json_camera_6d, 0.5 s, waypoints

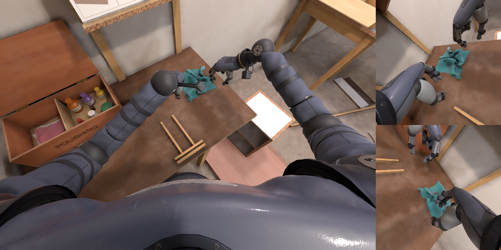R 144 -202 708, -4 40 92, -91 -39 13, 34, tips 15 24 124, 24 74 125, 6 72 125, -10 40 66, -21 39 59. L -37 -139 651, 1 38 93, -11 92 -37, 32, tips 15 -25 124, 23 -72 125, 6 -72 125, -10 -40 66, -22 -39 59. Base. Head -6 66. Camera 691, 0 -41 -91
{"right": {"position": [0.144, -0.202, 0.708], "rotation": [-0.407, 0.830, -0.381, -0.913, -0.387, 0.131], "gripper": 0.034, "thumb": [0.015, 0.024, 0.124], "index": [0.024, 0.074, 0.125], "middle": [0.006, 0.072, 0.125], "ring": [-0.010, 0.040, 0.066], "little": [-0.021, 0.039, 0.059]}, "left": {"position": [-0.037, -0.139, 0.651], "rotation": [0.993, 0.103, -0.051, -0.114, 0.921, -0.373], "gripper": 0.032, "thumb": [0.015, -0.025, 0.124], "index": [0.023, -0.072, 0.125], "middle": [0.006, -0.072, 0.125], "ring": [-0.010, -0.040, 0.066], "little": [-0.022, -0.039, 0.059]}, "base": [0.000, 0.000, 0.000], "head": [-0.100, 1.149]}

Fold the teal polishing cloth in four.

{"right": {"position": [0.133, -0.230, 0.805], "rotation": [-0.302, 0.867, -0.397, -0.953, -0.286, 0.101], "gripper": 0.031, "thumb": [0.015, 0.023, 0.124], "index": [0.024, 0.070, 0.125], "middle": [0.006, 0.071, 0.125], "ring": [-0.010, 0.040, 0.066], "little": [-0.021, 0.039, 0.059]}, "left": {"position": [0.008, -0.156, 0.748], "rotation": [0.832, 0.503, -0.235, -0.555, 0.769, -0.317], "gripper": 0.034, "thumb": [0.015, -0.022, 0.124], "index": [0.024, -0.071, 0.125], "middle": [0.006, -0.072, 0.125], "ring": [-0.010, -0.040, 0.066], "little": [-0.022, -0.039, 0.060]}, "base": [0.000, 0.000, -0.001], "head": [-0.100, 1.149]}
